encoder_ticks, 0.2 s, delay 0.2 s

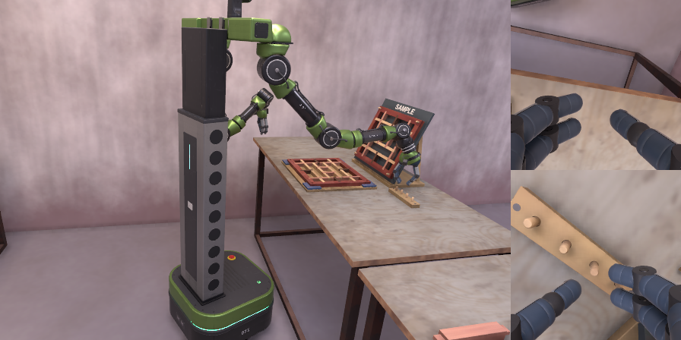R joints 26 38 62 -24 -71 -135, 652 -541 75, 0 6 -100, -37 93 5, 23, tips 0 -21 145, 12 19 146, -12 19 147. L joints -2 -4 132 -41 -103 -121, 440 285 145, 14 3 -99, 28 96 7, 23, tips 0 21 145, 12 -20 147, -12 -19 146. Torso joints 626. Base. Camera -869 -1398 677, 57 75 -34, 81 -59 5
2346,2479,2750,1771,1239,509,23,0,-21,145,12,19,146,-12,19,147,2030,2006,3551,1577,873,668,23,0,21,145,12,-20,147,-12,-19,146,626,0,0,2048

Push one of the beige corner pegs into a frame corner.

2345,2478,2752,1771,1238,508,26,0,-21,146,12,27,147,-12,18,146,2030,2006,3551,1577,873,668,23,0,21,146,12,-19,147,-12,-19,146,626,0,0,2048
